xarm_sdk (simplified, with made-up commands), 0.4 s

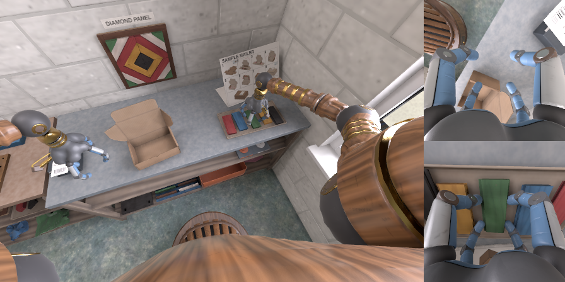R 698 -413 844, 0 -1 -100, 63 77 -1, 79, tips 0 -49 178, 49 1 178, 1 49 178, -48 -1 177. L 514 441 997, 0 0 -100, 4 100 0, 100, tips 0 59 179, 60 0 178, 0 -60 179, -60 0 179. Base. Camera 102 -14 1693, 49 -11 -86, -22 -97 0
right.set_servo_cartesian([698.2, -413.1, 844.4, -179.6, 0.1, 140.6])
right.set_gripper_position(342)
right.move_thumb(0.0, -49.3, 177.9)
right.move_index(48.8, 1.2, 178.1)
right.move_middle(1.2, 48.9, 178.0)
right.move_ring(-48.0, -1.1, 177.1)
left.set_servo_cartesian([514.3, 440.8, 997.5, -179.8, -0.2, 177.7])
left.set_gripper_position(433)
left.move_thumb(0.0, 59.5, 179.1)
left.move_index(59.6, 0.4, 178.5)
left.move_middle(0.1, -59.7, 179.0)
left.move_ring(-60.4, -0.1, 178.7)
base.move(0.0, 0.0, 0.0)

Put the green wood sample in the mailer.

right.set_servo_cartesian([697.8, -414.2, 842.5, -179.7, 0.0, 140.6])
right.set_gripper_position(254)
right.move_thumb(0.0, -41.4, 175.5)
right.move_index(35.4, 0.1, 173.7)
right.move_middle(0.1, 36.4, 173.5)
right.move_ring(-36.4, 0.1, 173.8)
left.set_servo_cartesian([514.2, 440.8, 997.5, -179.9, -0.2, 177.7])
left.set_gripper_position(436)
left.move_thumb(0.0, 58.8, 179.1)
left.move_index(59.2, 0.4, 178.5)
left.move_middle(-0.5, -59.9, 178.8)
left.move_ring(-60.1, 0.5, 178.7)
base.move(0.0, -0.1, 0.0)
